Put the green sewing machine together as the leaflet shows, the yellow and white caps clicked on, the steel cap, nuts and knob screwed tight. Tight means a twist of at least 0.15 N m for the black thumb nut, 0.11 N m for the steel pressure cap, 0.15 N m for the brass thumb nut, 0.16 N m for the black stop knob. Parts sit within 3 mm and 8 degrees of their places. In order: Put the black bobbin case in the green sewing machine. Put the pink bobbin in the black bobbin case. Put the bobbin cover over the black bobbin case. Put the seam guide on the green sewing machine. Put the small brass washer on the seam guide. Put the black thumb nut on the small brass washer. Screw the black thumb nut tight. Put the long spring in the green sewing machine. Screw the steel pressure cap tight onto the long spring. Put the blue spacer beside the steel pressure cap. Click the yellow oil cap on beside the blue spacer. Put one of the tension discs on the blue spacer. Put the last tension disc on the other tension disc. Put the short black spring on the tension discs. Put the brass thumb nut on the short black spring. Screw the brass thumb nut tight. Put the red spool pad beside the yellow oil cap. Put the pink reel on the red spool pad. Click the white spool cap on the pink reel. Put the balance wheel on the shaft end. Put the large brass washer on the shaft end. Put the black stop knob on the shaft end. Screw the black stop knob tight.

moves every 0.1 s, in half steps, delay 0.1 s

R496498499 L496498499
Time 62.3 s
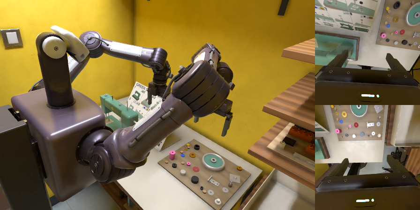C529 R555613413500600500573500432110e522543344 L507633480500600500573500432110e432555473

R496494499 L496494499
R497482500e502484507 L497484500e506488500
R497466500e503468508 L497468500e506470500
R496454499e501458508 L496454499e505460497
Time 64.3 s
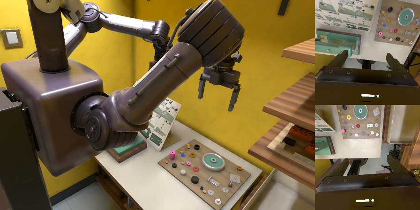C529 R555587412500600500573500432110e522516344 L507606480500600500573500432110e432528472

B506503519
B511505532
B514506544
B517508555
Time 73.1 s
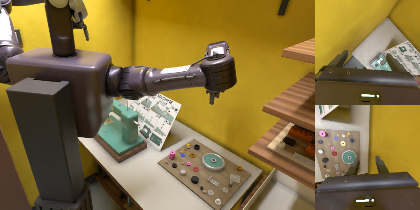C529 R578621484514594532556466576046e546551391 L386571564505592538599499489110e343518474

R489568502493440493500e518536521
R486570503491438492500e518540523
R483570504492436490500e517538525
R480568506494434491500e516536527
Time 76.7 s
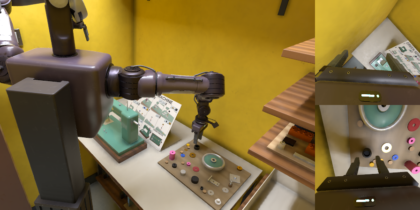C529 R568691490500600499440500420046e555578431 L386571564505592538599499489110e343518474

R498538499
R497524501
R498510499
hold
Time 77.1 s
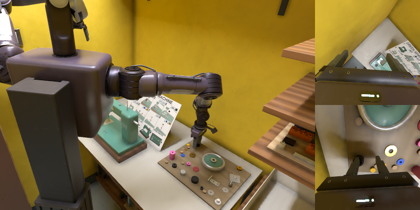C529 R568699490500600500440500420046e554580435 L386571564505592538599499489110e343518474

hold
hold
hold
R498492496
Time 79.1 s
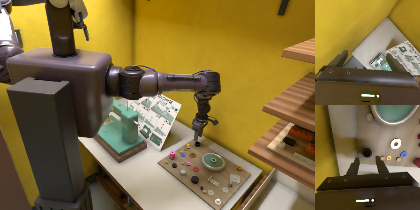C529 R570692497500600499440499420046e553579439 L386571564505592538599499489110e343518474

hold
hold
hold
hold
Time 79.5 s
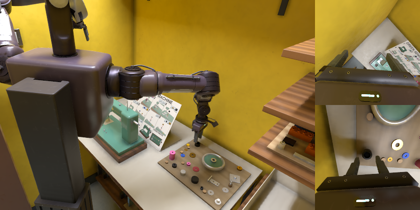C529 R570694497500600500440500420046e553580439 L386571564505592538599499489110e342518474

hold
R498498499
R499498502
hold
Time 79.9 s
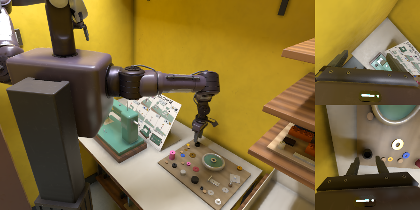C529 R570694498500600500440500420046e553580439 L386571564505592538599499489110e343518474

hold
hold
R498510496
R498522496
R498526496503500499500
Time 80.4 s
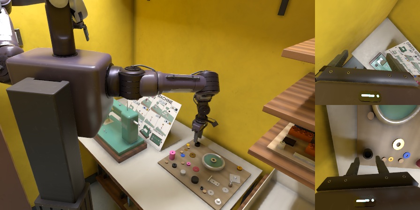C529 R570695498500600499440500420046e553580440 L386571564505592538599499489110e343518474

R498524496
hold
R498502499
R498498499500500500500
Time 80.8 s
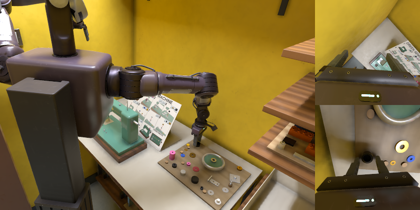C529 R570700498500600501440500420046e552582442 L386571564505592538599499489110e343518474

hold
R497498498500500500460
R497498498500500500460
R499496497500500500460
R499496497
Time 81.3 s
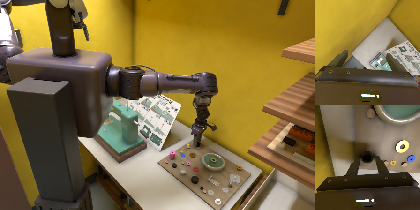C529 R570700498500600500440500420046e552582442 L386571564505592538599499489110e342518474

R498498499500500500461
R497498498
R497496498
R498484499
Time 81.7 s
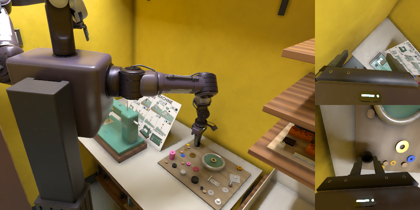C529 R570700497500600500440500420032e552582442 L386571564505592538599499489110e343518474

R498468496
R491446487500496500500
R484434473500492500500
R468448449499484497500
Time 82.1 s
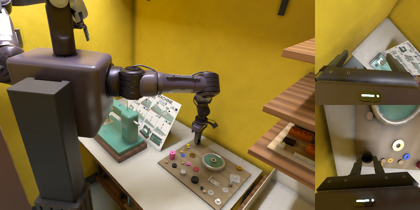C529 R570694497500600500441500419032e554579437 L386571564505592538599499489110e342518474

R455474426499478497500
R449492413498474499500
R447500409498472499500
R441504410498472499500
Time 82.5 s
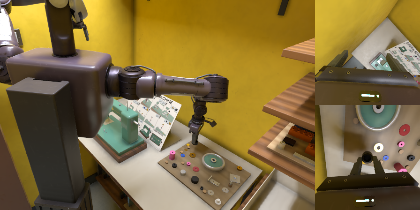C529 R561687482502600500454501411032e556577419 L385571564505592538599499489110e342518474

R436504414498472499500
R430502420498472499500
R424500425498472499500
R416500435499472497500
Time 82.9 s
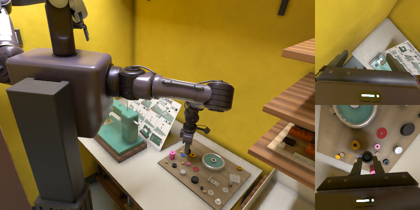C529 R548688463503600500475500403032e554576403 L386571564505592538599499489110e343518474

R410498445499474497500
R405496456500476500500
R400496467500476500500
R397494479501478498500
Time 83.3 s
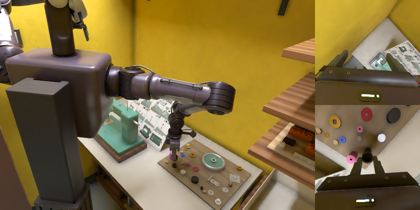C529 R526687450505600500497500400032e553574398 L385571564505592538599499489110e343518474

R396492488499480497500
R395492497498482499500
R395490504500482500500
R396490510500484500500
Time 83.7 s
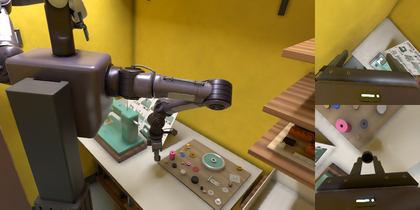C529 R503686449506600501513500401032e556579420 L386571564505592538599499489110e343518474

R400490512500486500500e463548680
R399490514501486498500e434550688 Le503498499
R402490516501486498500
R396492519498486499500
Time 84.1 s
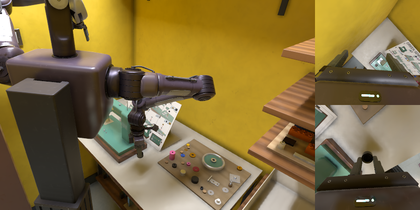C529 R481684452506600502524501403032e543590458 L386571564505592538599499489110e343518474

R395492523501484498500e365518644
R397492531501484498500e356480629
R401492539501484498500e364454601
R404494546500484500500e374440571
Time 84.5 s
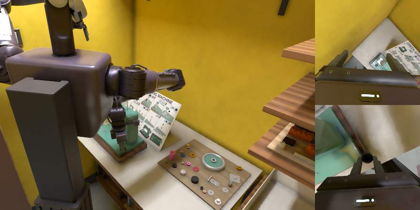C529 R461683457507600503534500406032e520592481 L385571564505592538599499489110e343518473

R410496552500482500500e392442547
R417498559500482500500e417466525
R420498565502482501500
R428498572502484501500
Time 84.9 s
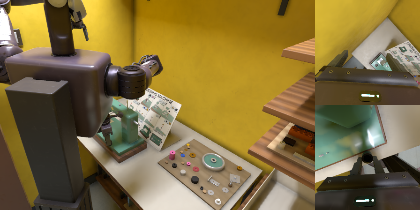C529 R441682469508600504546500411032e495581493 L385571564505592538599499489110e343518473

R432500580502484501500
R439502584501484498500
R445502586501484498500
R448504588502484501500
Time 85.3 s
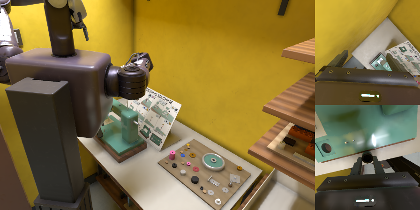C529 R424682489509600505558499419032e481579495 L385571564505592538599499489110e343518473

R450504589502484501500
R460504588503486499500
R472504584503488499500e463510495
R490504565502492501500 L502498497
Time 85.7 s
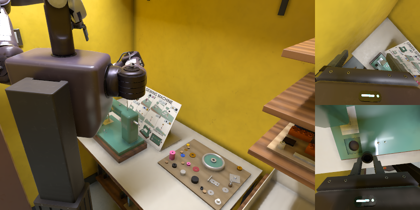C529 R415684507508599507566499425032e473579494 L385571564505592538599499489110e343518473

R506504539502496501500
R511504519
R507506504
R504504498
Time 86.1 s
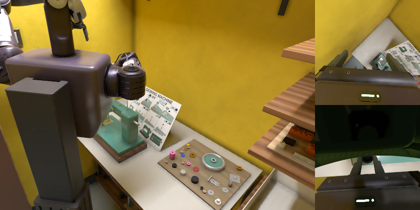C529 R414685518508599508569500428032e471581494 L385571564505592538599499489110e343518473

hold
hold
hold
hold
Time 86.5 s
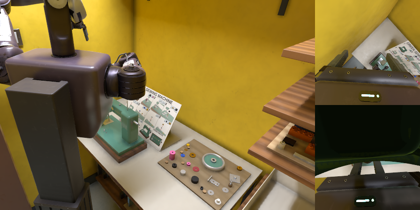C529 R414686518508599508569500428032e471581494 L385571564505592538599499489110e343518473

hold
R504500498
R505500496
hold
hold
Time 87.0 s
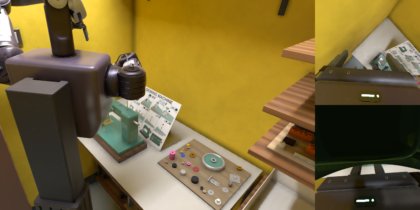C529 R414686518508599508569500428032e471581494 L385571564505592538599499489110e343518473

hold
R504502498
R504506498
R503508499
R503508499
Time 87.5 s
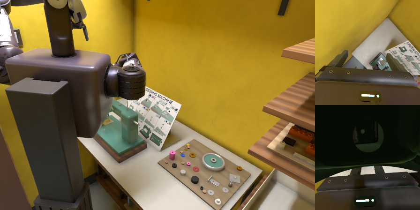C529 R415687518508599508569500428031e471582494 L385571564505592538599499489110e343518473

R501506498
R500506496
R500506496
R501504498496500502500
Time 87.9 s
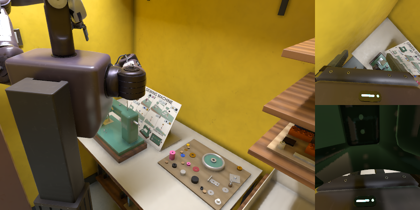C529 R415689518508599508569500428031e471582494 L385571564505592538599499489110e343518473

R503502499492500509500
R504504500489500514500
R504506498491500511500
R504508498495500504500
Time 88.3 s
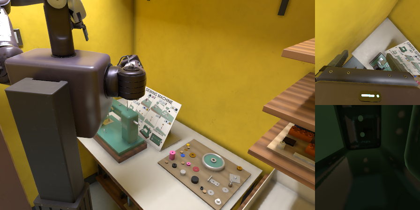C529 R415690518502600502569500428031e474583494 L385571564505592538599499489110e343518473

hold
hold
hold
hold
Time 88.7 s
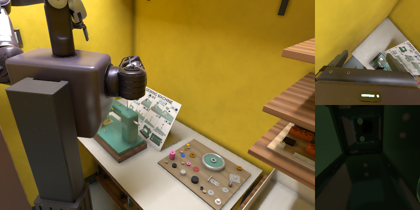C529 R415691518500600500569500428031e475584494 L385571564505592538599499489110e343518473

R503500499500500500510
R501500498500500500509
hold
hold
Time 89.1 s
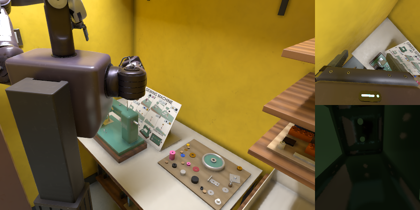C529 R415691518500600500569500428031e474585494 L385571564505592538599499489110e343518473

hold
hold
R502496497
R499484494
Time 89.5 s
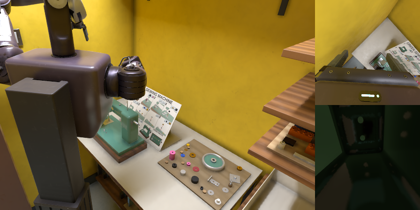C529 R415691518500600500569500428040e474585494 L385571564505592538599499489110e343518473

R496472488
R495464463500504500500
R499462438500510500500
R518468416500516500500
